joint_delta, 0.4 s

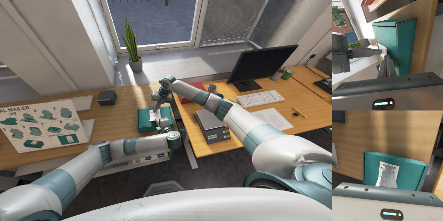R joints 54 19 -63 80 68 -78 51, 654 -10 91, 1 37 -93, -2 -93 -37, 0. L joints 38 7 -87 102 -21 -109 -5, 566 -16 95, 82 26 -51, -53 1 -85, 0. Torso joints 838. Base. Head -9 52. Camera 130 -12 756, 61 -9 -79, -15 -99 0

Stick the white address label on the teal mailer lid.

R487526487579492494554500 L499499501501502498499499 B500500500
